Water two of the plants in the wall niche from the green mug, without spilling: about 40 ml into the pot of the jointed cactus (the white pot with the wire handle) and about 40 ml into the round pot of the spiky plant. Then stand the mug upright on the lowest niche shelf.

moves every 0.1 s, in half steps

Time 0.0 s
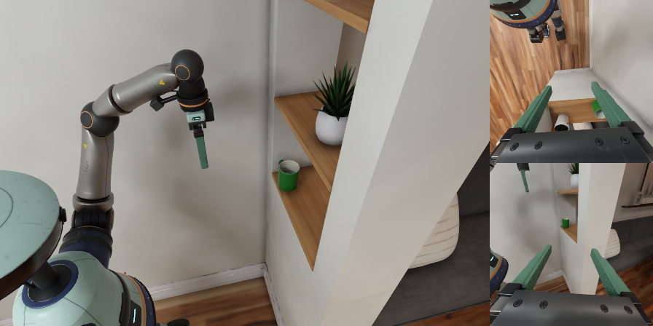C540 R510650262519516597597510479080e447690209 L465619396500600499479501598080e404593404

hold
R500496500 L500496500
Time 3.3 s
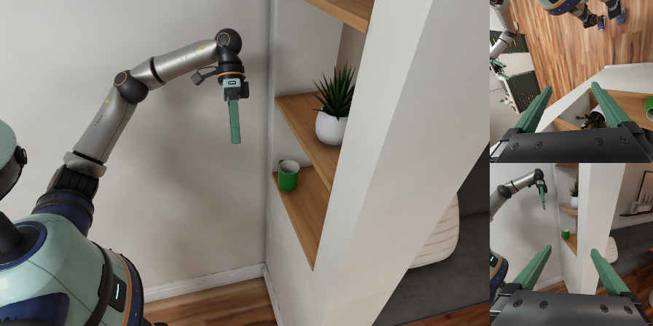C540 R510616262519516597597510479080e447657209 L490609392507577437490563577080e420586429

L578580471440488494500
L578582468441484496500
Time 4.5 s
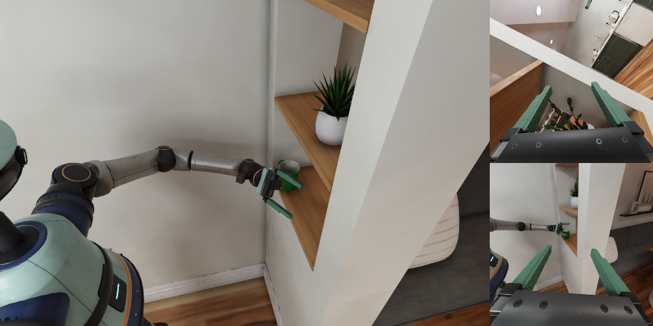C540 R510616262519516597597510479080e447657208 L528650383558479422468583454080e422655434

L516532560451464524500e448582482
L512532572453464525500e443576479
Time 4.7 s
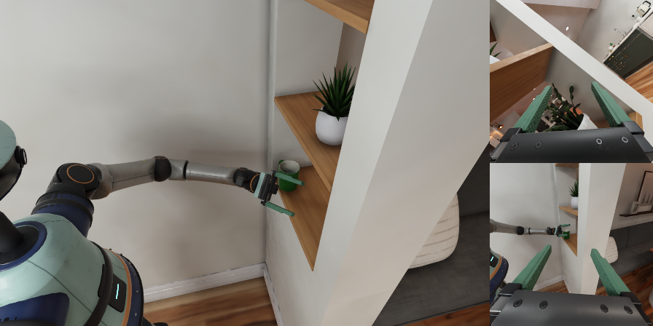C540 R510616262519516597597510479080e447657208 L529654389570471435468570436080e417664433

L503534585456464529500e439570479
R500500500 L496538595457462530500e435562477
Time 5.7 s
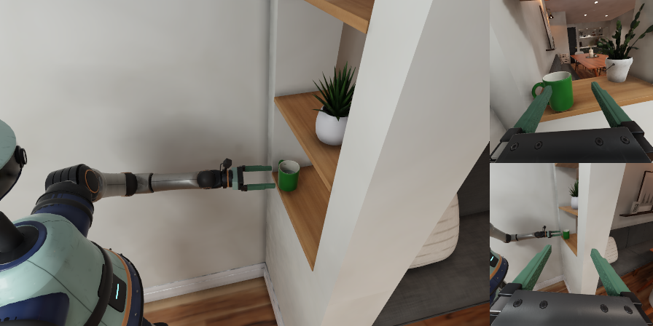C540 R510616261519516597597510479080e447657208 L516680441599507509509503400080e385677431

L474536541492486519500
L483522525496490512500
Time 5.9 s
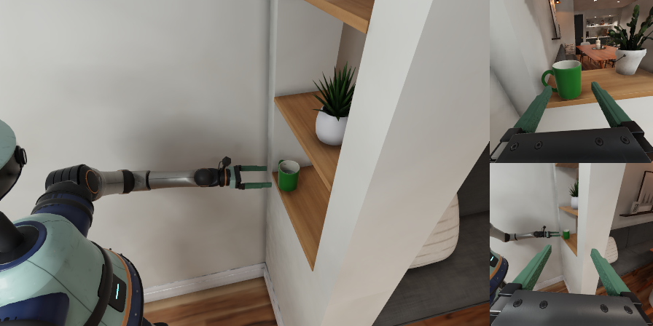C540 R510616262519516597597510479080e447657208 L513684446598515514515500401080e382675433

L492512511498494508500
L498504504
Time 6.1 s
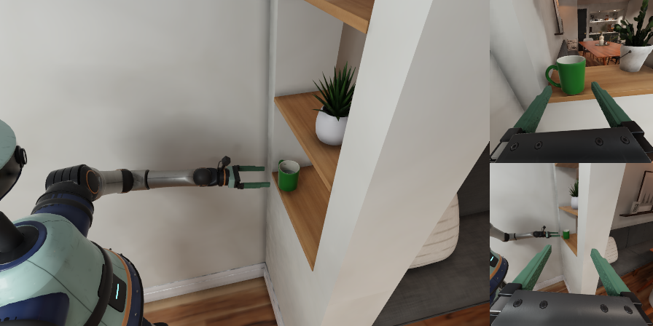C540 R510616262519516597597510479080e447657208 L511686447597518517517500401080e382675433

hold
hold
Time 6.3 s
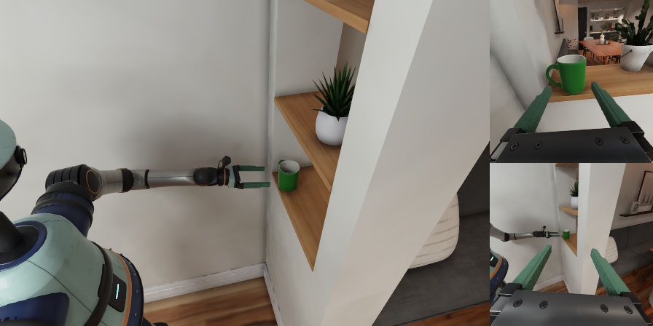C540 R510616262519516597597510479080e447657208 L511686447597518517517500401080e382675433

L507500499
L516498499
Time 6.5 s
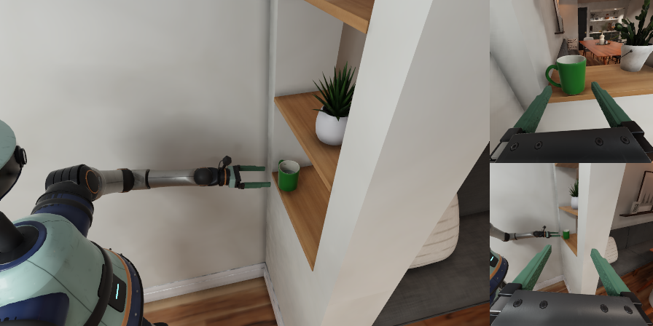C540 R510616262519516597597510479080e447657208 L512686447597518517517500401080e382675433

L530498500500502500500
L543500500
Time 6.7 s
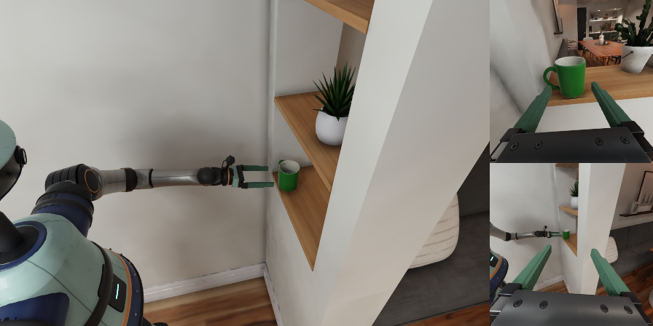C540 R510616261519516597597510479080e447657208 L516686447597518516516500401080e385674434

L555504504
L560510506499500497500
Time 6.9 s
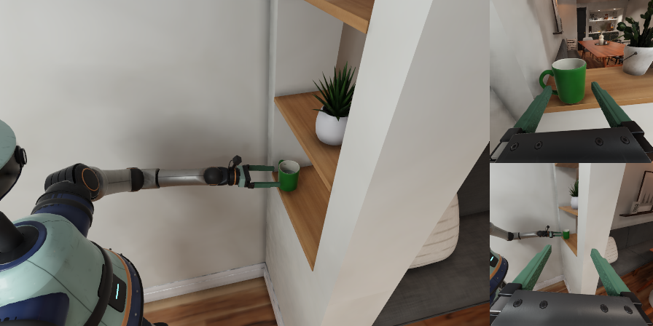C540 R510616261519516597597510479080e447657208 L522686448597518516517500401080e391674434

L557510507
L549508505500502500500
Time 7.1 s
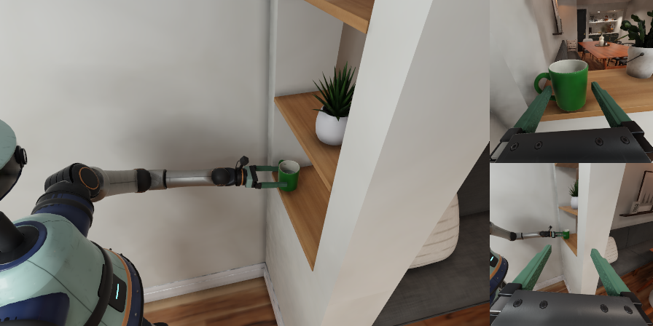C540 R510616262519516597597510479080e447657208 L528688449597517516516500401080e398674432

L540506505
L532506503
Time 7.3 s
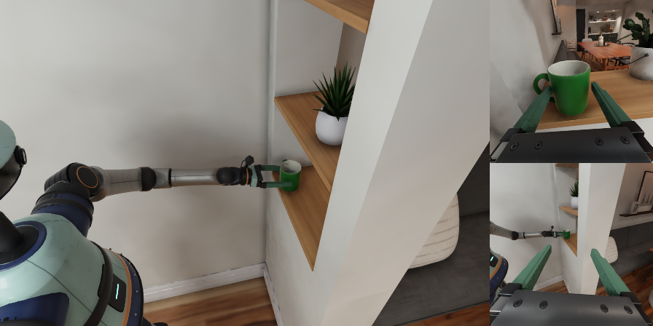C540 R510616262519516597597510479080e447657208 L531688450597517516516500401080e402673432

L524506501
L517504502
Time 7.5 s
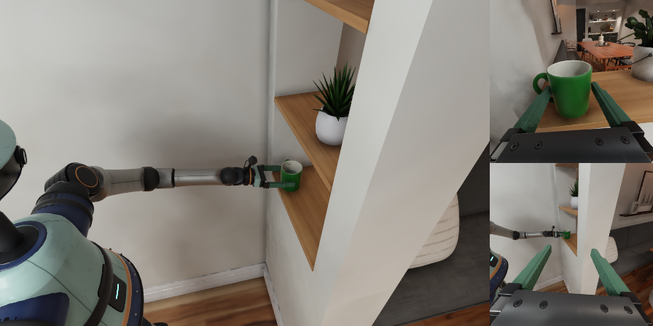C540 R510616261519516597597510479080e447657208 L535689450597517516516500401080e405672432

L509502500
hold
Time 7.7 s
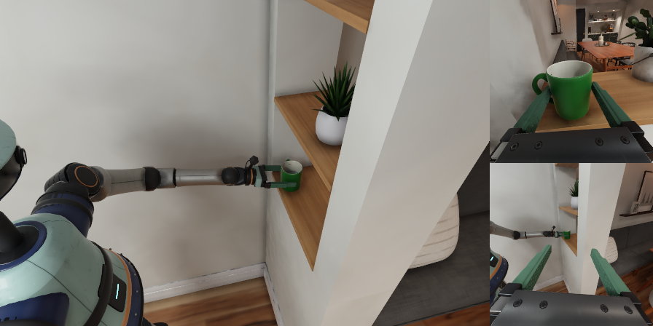C540 R510616262519516597597510479080e447657208 L535689450597517516516500401080e407672432

hold
L500500500500500500475
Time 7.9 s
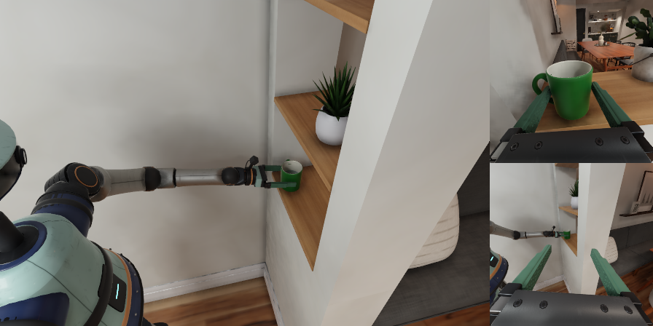C540 R510616262519516597597510479080e447657208 L535689450597517516516500401079e407672432

hold
hold
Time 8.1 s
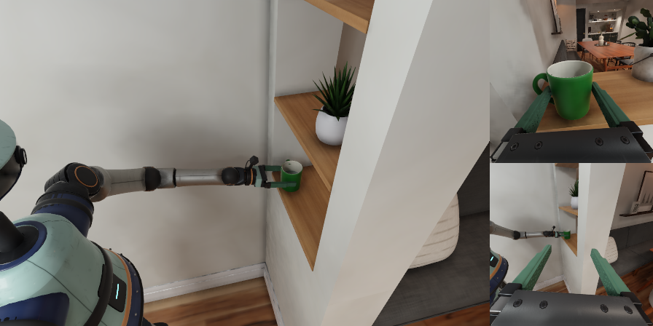C540 R510616262519516597597510479080e447657208 L535689450597517516516500401078e407672432

hold
hold
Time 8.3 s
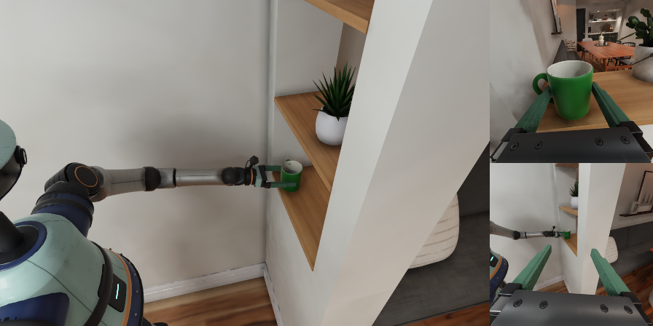C540 R510616262519516597597510479080e447657208 L535689450597517516516500401078e407672432

hold
L500500500500500500510
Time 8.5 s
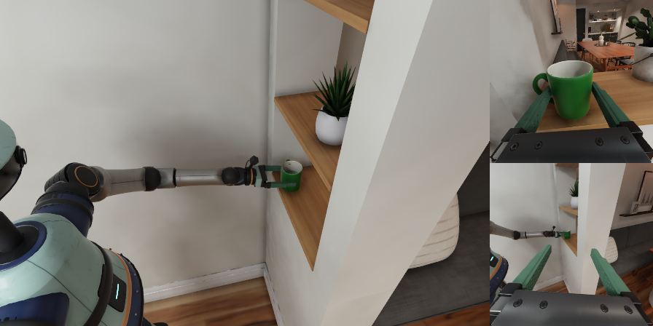C540 R510616262519516597597510479080e447657208 L535689450597517516516500401079e407672432

hold
L504500500
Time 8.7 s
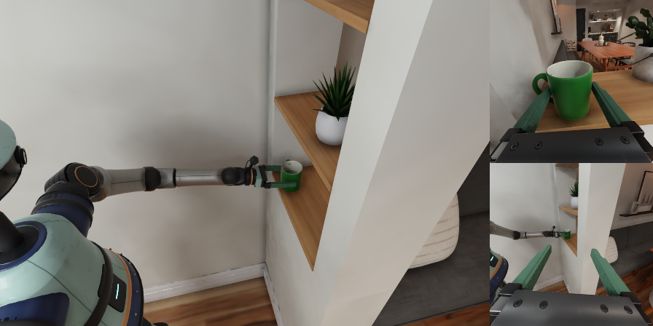C540 R510616261519516597597510479080e447657208 L535689450597517516516500401080e407672432

L511500501
L517498502
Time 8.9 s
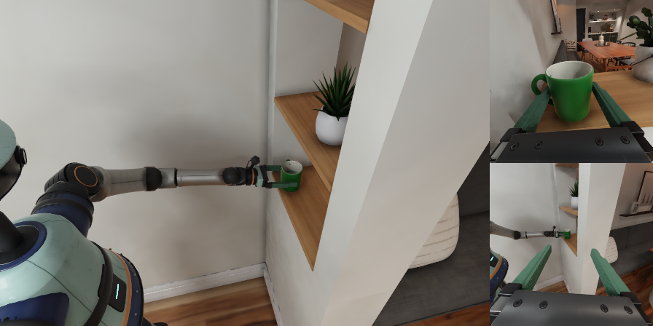C540 R510616262519516597597510479080e447657208 L537689450597517516516500401080e408672431

L517498502
L512498502
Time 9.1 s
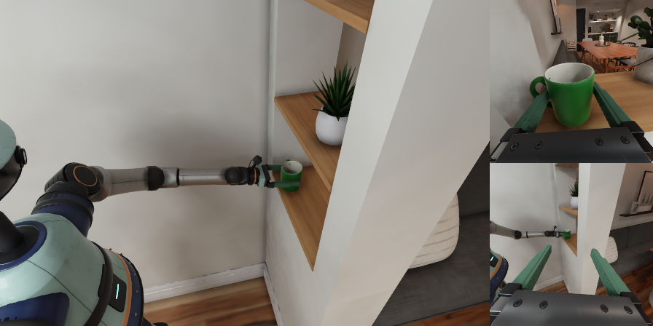C540 R510616262519516597597510479080e447657208 L538688451597517516516500401080e410671431

hold
hold
hold
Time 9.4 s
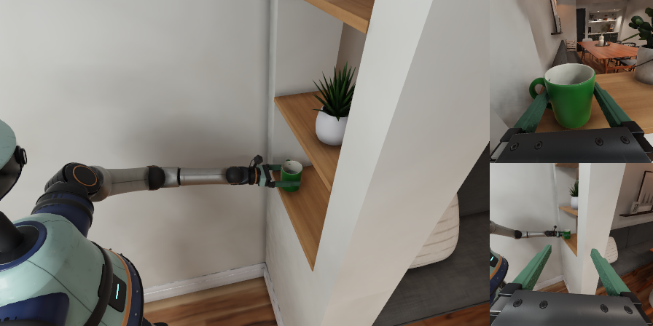C540 R510616261519516597597510479080e447657208 L539688451597517516516500401080e411670431

L500500500500500500475
hold
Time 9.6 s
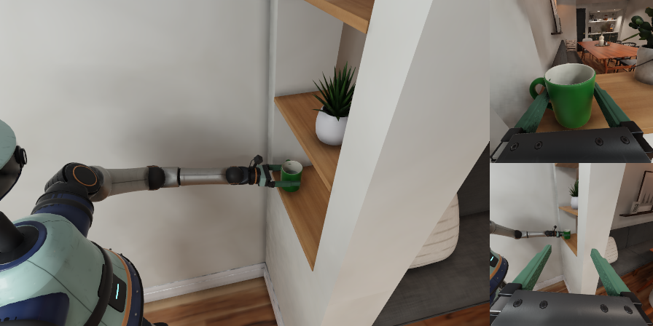C540 R510616261519516597597510479080e447657208 L539688451597517516516500401078e411670431

hold
hold
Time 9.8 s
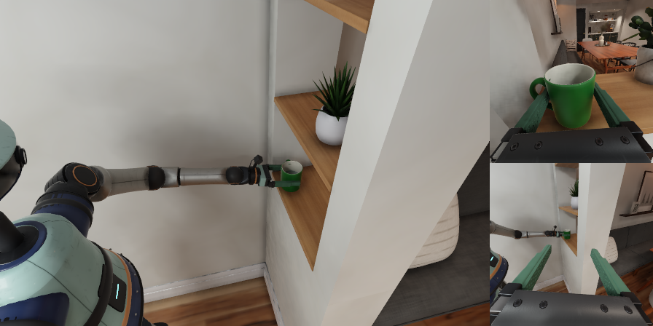C540 R510616261519516597597510479080e447657208 L539688451597517516516500401078e411670431

hold
hold
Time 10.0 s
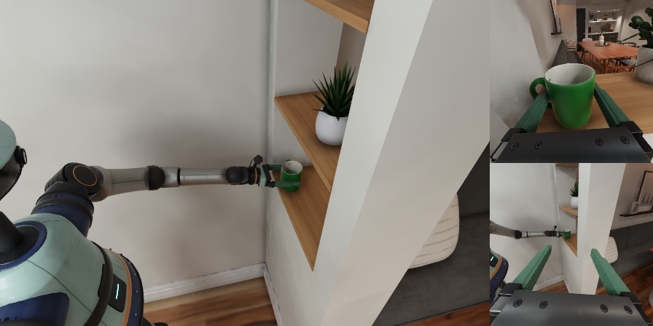C540 R510616262519516597597510479080e447657208 L539688451597517516516500401078e411670431

L499492497
L500482491500502500500
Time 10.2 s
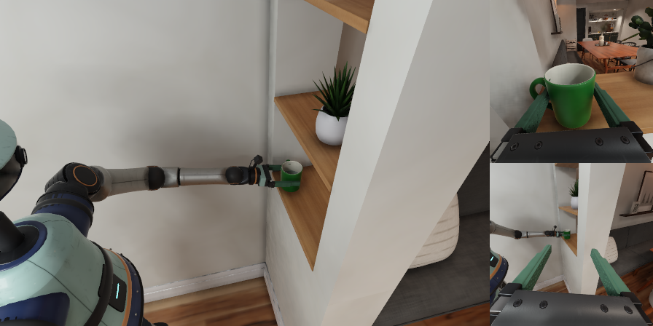C540 R510616262519516597597510479080e447657208 L539688451597517516516500401078e410670431

L504468471499510502500e499482515
L509462448499516502500e502472522
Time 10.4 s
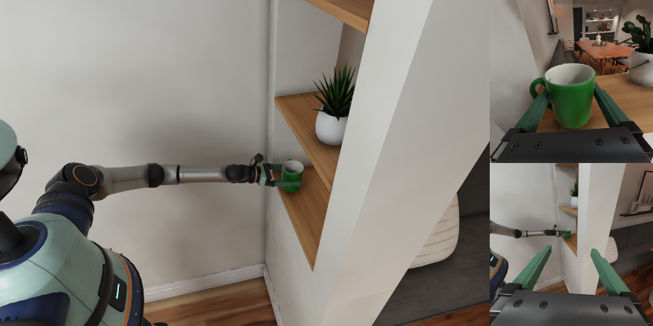C540 R510616262519516597597510479080e447657208 L540685447598519511512499401078e410669433

L510468420496522503500
L512480400495528504500
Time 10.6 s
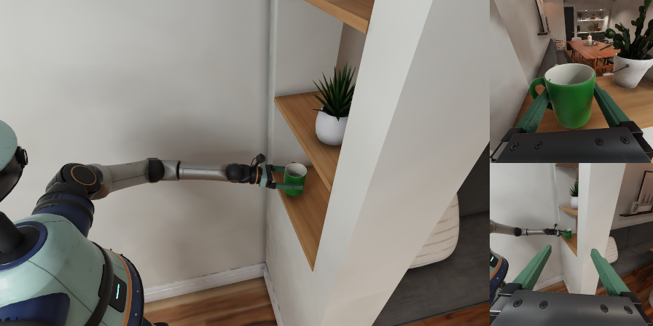C540 R510616262519516597597510479080e447657208 L541682437598520502503498400078e411665435

L511490393492528507500
L509496392491526509500
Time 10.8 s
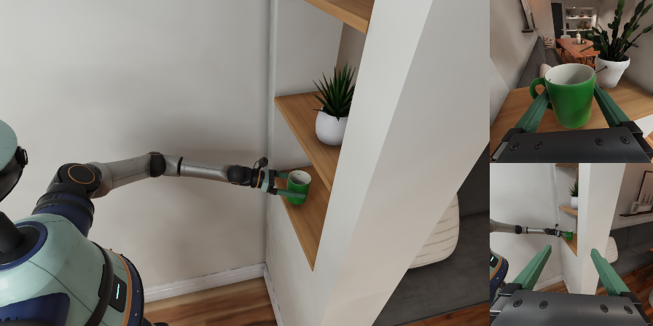C540 R510616262519516597597510479080e447657208 L542682425597523492493494400078e413660437

L510498390487524511500
L509498392484520517500
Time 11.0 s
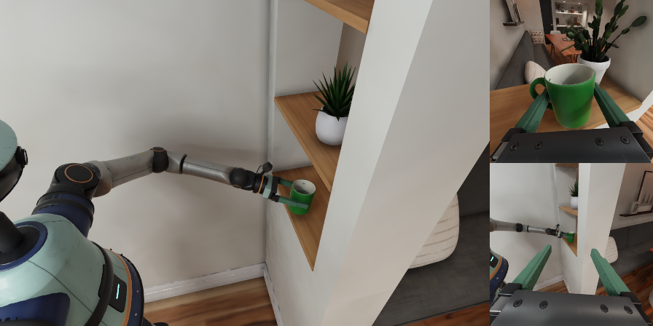C540 R510616262519516597597510479080e447657208 L543682414595527482485488402078e417656437

L509496392483516520500
L510492395480514521500e547466484
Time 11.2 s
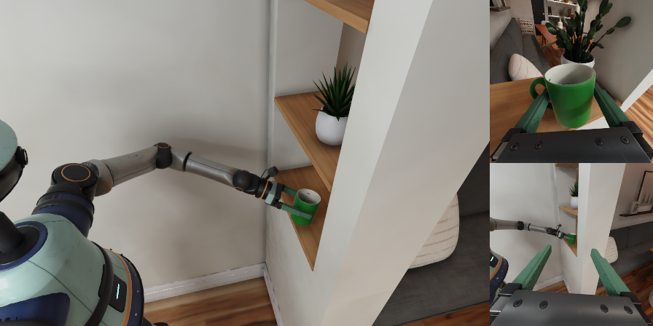C540 R510616262519516597597510479080e447657208 L545682402591533475481480404078e422651437

L513486398479508523500e549474476
L516480405480504526500e550478470
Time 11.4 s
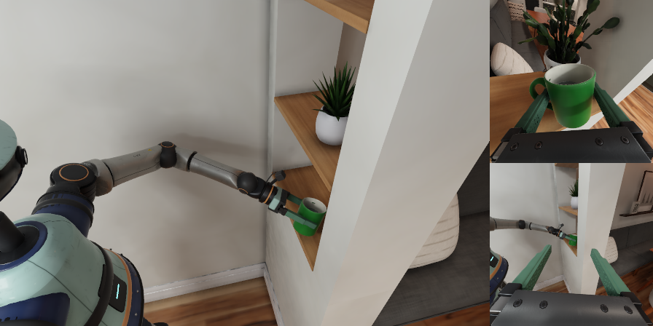C540 R510616262519516597597510479080e447657208 L546681391587539470481471406078e427648434

L518474422483500523500e549480467
L518476444487498520500
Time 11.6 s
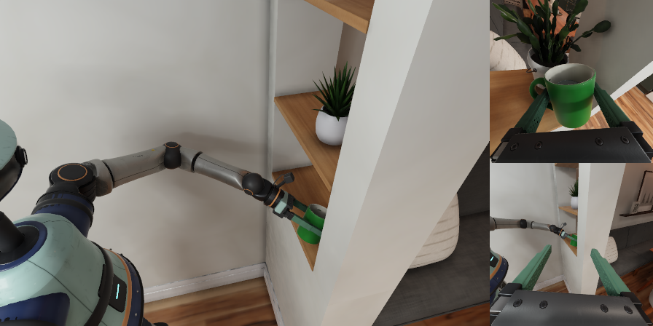C540 R510616262519516597597510479080e447657208 L548679385584544468483465408078e432646431

L514482469491498513500
L508488484495498506500
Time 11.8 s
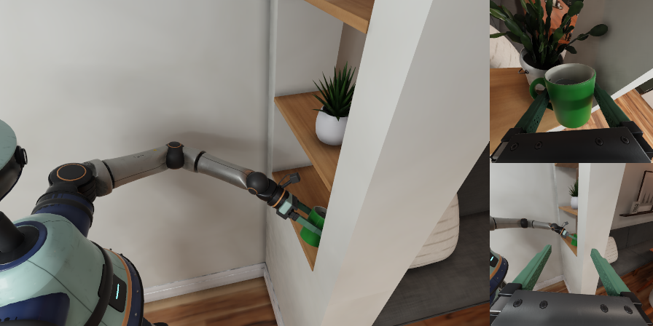C540 R510616261519516597597510479080e447657208 L550677381582547467486461409078e436644428

L505492496496500503500
hold
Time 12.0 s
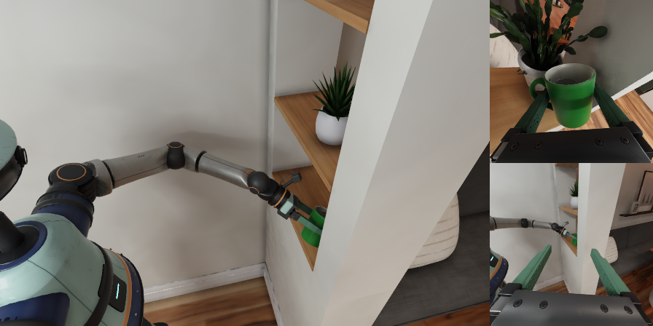C540 R510616262519516597597510479080e447657208 L551676380581548466487459410078e437643427

hold
L498498499
